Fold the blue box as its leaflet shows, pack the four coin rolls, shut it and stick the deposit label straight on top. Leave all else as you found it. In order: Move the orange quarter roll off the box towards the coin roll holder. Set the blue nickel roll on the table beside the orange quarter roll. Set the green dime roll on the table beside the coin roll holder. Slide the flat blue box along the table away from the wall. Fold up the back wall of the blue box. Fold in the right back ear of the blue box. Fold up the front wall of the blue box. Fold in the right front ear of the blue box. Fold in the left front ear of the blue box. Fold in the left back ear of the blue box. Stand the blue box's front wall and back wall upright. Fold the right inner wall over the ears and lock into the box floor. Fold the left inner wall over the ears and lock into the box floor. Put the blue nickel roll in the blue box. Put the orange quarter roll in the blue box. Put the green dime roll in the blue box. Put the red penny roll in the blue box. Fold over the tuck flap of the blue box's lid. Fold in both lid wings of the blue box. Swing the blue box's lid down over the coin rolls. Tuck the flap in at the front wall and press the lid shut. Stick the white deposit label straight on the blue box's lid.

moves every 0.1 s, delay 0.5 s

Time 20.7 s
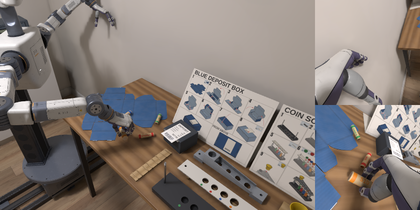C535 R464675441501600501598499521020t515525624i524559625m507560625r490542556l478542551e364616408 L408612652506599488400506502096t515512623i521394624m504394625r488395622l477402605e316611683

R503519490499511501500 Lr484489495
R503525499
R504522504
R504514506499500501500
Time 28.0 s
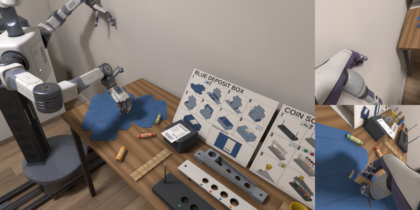C535 R460675484500600500585500448017t515530624i524561626m506561625r490541557l479541551e394618429 L407612652506599488400506502096t515512623i521394624m504394625r488395621l478402605e316611683

R521504445500477500500e480501488
R518512460499482499500
R512523480499490500500
R507527496499496500500
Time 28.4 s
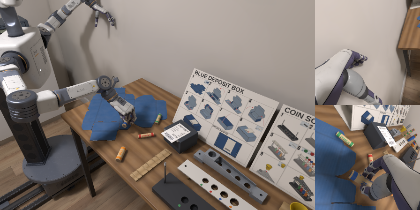C535 R467675457499600500598501483017t515530624i524561626m506561625r490543556l478542551e377616415 L407612652506599488400506502096t515512623i521394624m504394625r487394622l477402605e316611683

R504522504
R503513506
hold
Lr484487494
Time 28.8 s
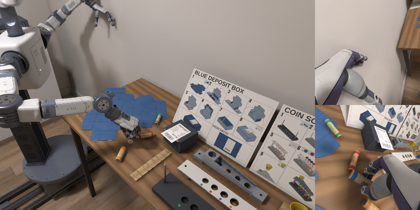C535 R473678439500600501600500507017t515530624i524561626m506561625r490543556l478542551e373618412 L407612652506599488400506502096t515512623i521394624m504394625r487394622l477402605e316611683

hold
hold
hold
hold
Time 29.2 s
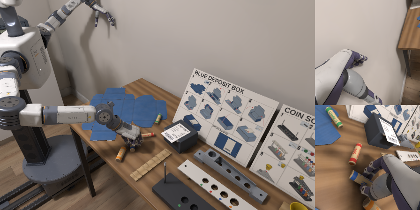C535 R473686438501600501600499508017t515530624i524561626m506561625r490543556l478542551e373620412 L407612652506599488400506502096t515512623i521394624m504394625r487394622l477402605e316611683

R504500505
Lr485488494
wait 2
Rt501510497i499494498m500496498
Rt500499500i500499500m500499500
Rt500498500i500502500m500502500
Rt500496500i500505500m500504500
Rt500495500i500510500m500508500r500499502l500499501
Rt500495500i500508500r500497503l501498505
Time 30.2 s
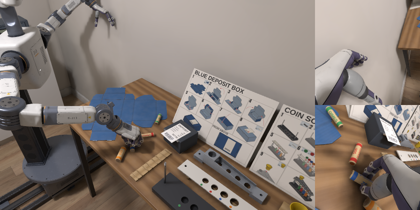C535 R473686438501600501600499508017t515529624i524561626m507561625r490543556l478542551e373620412 L407612652506599488400506502096t515512623i521394624m504394625r487393622l477402605e316611683

Rt500498500i500505500r500498506l500499503
Ri500501500r500499504l501498505
R504492505t500501500r500500503l501499504
R504476506r500500502l501499504 Lr485489494
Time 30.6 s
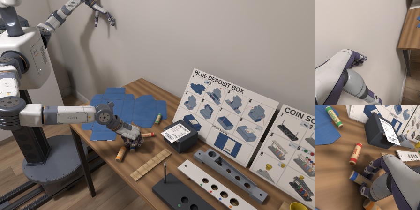C535 R473686438501600501600499508029t515524624i524568626m507567625r490542557l478542551e373619412 L407612652506599488400506502096t515512623i521394624m504394625r488393622l477402605e316611683

R506466514499502501500r500500502l500500502
R509467527499506501500r500500502l500500502
R514474542499509501500r500500502e519490510 Lr485488494
R517481553499512501500r500500502e528490518
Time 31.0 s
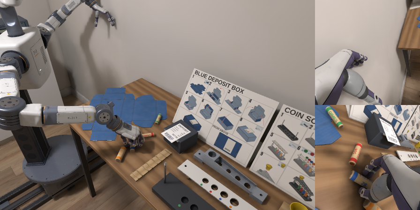C535 R473685438501600501600499508032t515523624i524570626m507570625r490540561l479539557e373619412 L407612652506599488400506502096t515512623i521394624m504394625r487393622l477402605e316611683

R523487559499513501500t500497500i500503500m500503500r500500502e537492526
R529494557499513501500
R536500553499512501500
R542505550499511500500 Lr485487494
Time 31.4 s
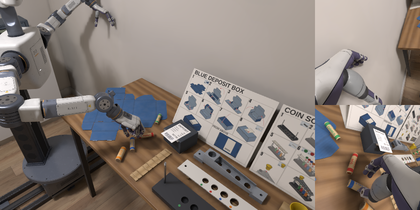C535 R475672446501600501600499501032t515523624i524570626m507570625r490540564l478539559e376616414 L407612652506599488400506502096t515512623i521394624m504394625r487394622l477402605e316611683

R547510546499510500500
R550512545499510500500e541504559
R540510536499508500500
R523506522
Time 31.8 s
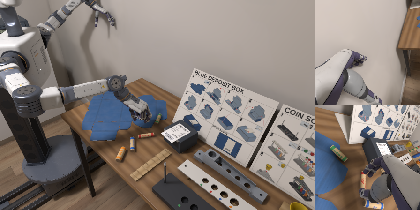C535 R487668469500600501598500481037t515521624i524573626m507573625r490540566l479539560e392614426 L407612652506599488400506502096t515512623i521394624m504394625r488394622l477402605e316611683

R509504508
Lr484487494
hold
R504503505499500501500
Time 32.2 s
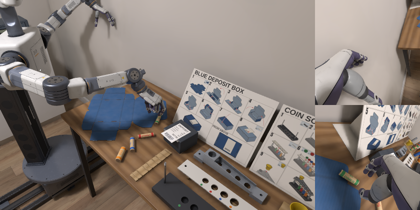C535 R502671484500600500595500469038t515521624i524573626m507573625r490540566l479539560e407615448 L407612652506599488400506502096t515512623i521394624m504394625r488394622l478402605e316611683

hold
R504511508
R503527511 Lr485488494
R503539512
R503540509
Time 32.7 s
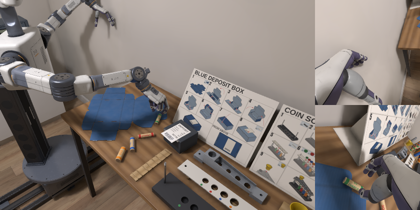C535 R503671483500600500595500469038t515521624i524573626m507573625r490540566l479539560e408616450 L407612652506599488400506502096t515512623i521394624m504394625r487393622l477402605e316611683

R504528507 Lr485489494
R504515505
hold
hold
Rt500506500i500494500m500495500
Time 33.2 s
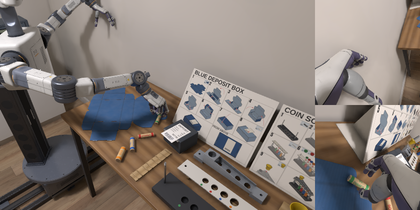C535 R502681485500600500595500469038t515521624i524573626m507573625r490540566l479539560e409622452 L407612652506599488400506502096t515512623i521394624m504394625r488393622l477402605e316611683

hold
Ri500494500m500495500
Rt500505500i500493499m500495500
Rt500505500i500493499m500495500
